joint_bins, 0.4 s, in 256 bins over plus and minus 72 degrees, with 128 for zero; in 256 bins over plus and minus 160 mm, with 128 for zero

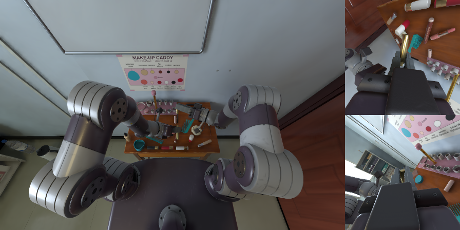R joints 10 -1 72 96 -75 -82 53, 409 -33 1010, 44 89 -8, 65 -38 -66, 15. L joints -18 -10 63 118 125 43 52, 319 -24 923, 31 -68 -66, 50 71 -50, 16. Torso joints 684. Base. Head 0 57. Camera 11 0 1546, 54 0 -84, 0 -100 0

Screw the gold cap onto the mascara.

129 129 130 129 127 127 124 3 128 128 128 128 128 128 128 3 128 128 128 128 128 128
